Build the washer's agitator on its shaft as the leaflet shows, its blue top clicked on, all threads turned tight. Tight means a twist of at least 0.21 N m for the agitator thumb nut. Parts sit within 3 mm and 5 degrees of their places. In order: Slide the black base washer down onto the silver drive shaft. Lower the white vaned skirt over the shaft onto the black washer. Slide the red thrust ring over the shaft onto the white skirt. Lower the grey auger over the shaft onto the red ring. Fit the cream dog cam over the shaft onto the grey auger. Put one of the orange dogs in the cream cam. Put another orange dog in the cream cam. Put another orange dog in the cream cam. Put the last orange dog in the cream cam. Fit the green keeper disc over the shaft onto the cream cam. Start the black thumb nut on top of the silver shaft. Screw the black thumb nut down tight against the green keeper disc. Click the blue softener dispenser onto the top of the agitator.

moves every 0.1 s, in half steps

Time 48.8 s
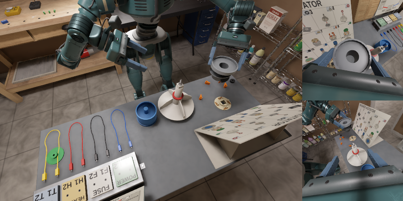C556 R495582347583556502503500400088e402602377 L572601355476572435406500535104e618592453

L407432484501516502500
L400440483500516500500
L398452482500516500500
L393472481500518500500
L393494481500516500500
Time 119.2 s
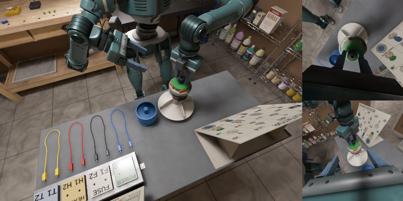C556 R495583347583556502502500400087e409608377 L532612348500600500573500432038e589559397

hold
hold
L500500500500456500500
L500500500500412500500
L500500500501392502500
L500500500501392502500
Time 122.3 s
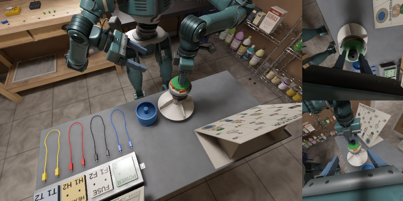C556 R495583347583556502502500400087e409608378 L532612348501600499493499400038e587567397

L500500500500474500500
hold
L500500500500500500485
L500500500
hold
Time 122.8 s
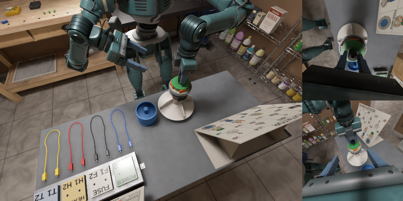C556 R495583347583556502502500400087e409608378 L532612348500600499504499400028e588567397

hold
hold
L501500502500500500495
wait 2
L501500502500544500500
L501500502500588500500
L501500502499608498500
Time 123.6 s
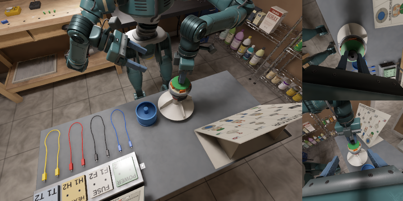C556 R495583347583556502502500400087e409608378 L532612348500600499484499401027e588566397

L501500502499610498500
L501500502499612498500
L501500502499612498500
L501500502499610498500
L501500504499610498500
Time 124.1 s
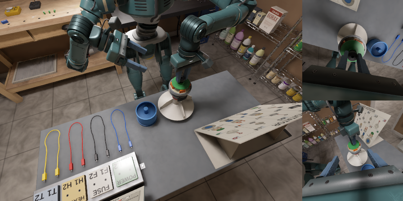C556 R495583347583556502502500400087e409608378 L532612348500600500406500467027e588564397

L501500504498610499500
L501500504499612498500
L501500504499610498500
L501500504499610498500
L503500503499612498500
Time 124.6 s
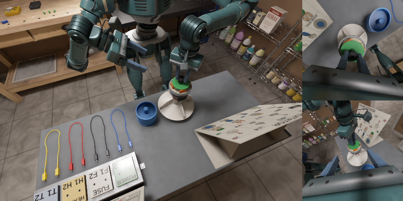C556 R495583347583556502502500400087e409608378 L531612348500600499419500559027e589562397

L503500503499612498500
L503500503499610498500
L502500501498610499500
L502500501497610497500
L502500501497610497500
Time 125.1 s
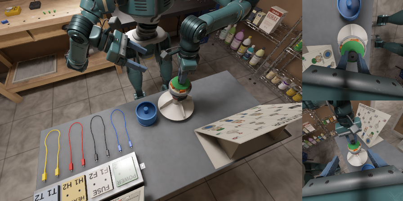C556 R495583347583556502502500400087e409608378 L531612348500600500495500600027e589561397

L502500501498610499500
L502500501498610499500
L502500501498610499500
L502500499498612499500
L502500499498612499500
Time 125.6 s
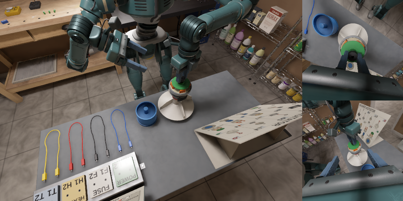C556 R495583347583556502502500400087e409608378 L532612348500600500580500560027e589559397

L502500499498610499500
L502500499498610499500
L502500499499610498500
L502500499499608498500
L500500500498602499500
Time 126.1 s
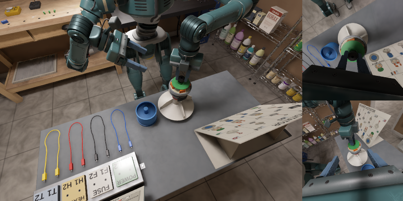C556 R495583347583556502502500400087e409608378 L532612348500600500594500467027e589559397

L500500500498566499500
L500500500498526499511
hold
hold
L499500498500500500500
